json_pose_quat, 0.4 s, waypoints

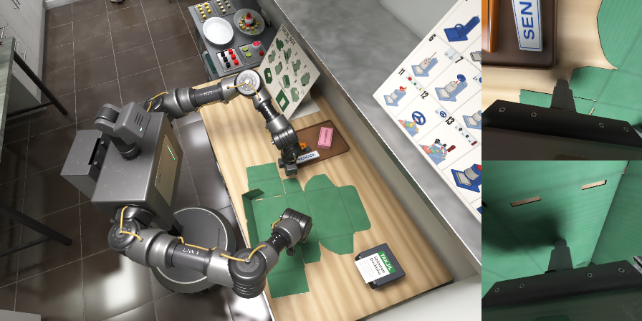R 532 -117 18, -30 35 -89, -94 -27 21, 0. L 584 131 25, 0 0 -100, 18 -98 0, 0. Base. Camera 489 -530 1183, -9 53 -84, 100 2 -9
{"right": {"position": [0.532, -0.117, 0.018], "rotation": [0.048, -0.763, 0.602, 0.232], "gripper": 0.000}, "left": {"position": [0.584, 0.131, 0.025], "rotation": [0.001, 0.996, 0.091, 0.001], "gripper": 0.000}, "base": [0.000, 0.000, 0.000]}

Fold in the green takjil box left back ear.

{"right": {"position": [0.532, -0.117, 0.004], "rotation": [0.045, -0.762, 0.603, 0.231]}, "left": {"position": [0.589, 0.128, 0.017], "rotation": [0.000, 0.996, 0.091, 0.000]}}
